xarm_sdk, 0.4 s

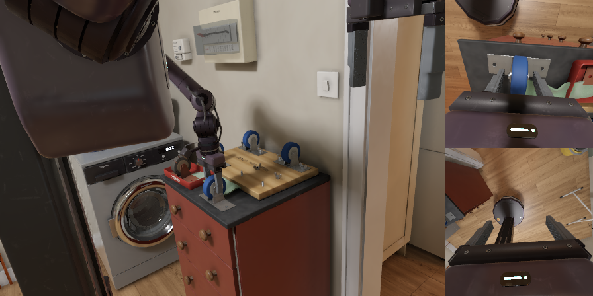R 395 -201 441, 0 0 -100, 0 -100 0, 110. L 252 401 57, 0 0 -100, -33 94 0, 58. Base. Camera 115 -538 513, 18 93 -33, 97 -22 -11
right.set_servo_cartesian([395.4, -201.5, 440.6, 179.9, 0.2, 0.0])
right.set_gripper_position(850)
left.set_servo_cartesian([252.0, 401.4, 57.3, -179.9, 0.0, -160.6])
left.set_gripper_position(445)
base.move(0.0, 0.0, 0.0)

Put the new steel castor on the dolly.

right.set_servo_cartesian([394.7, -201.8, 440.8, 179.9, 0.1, 0.0])
left.set_servo_cartesian([251.2, 400.7, 50.5, -179.9, 0.2, -160.5])
base.move(0.0, -0.1, 0.0)
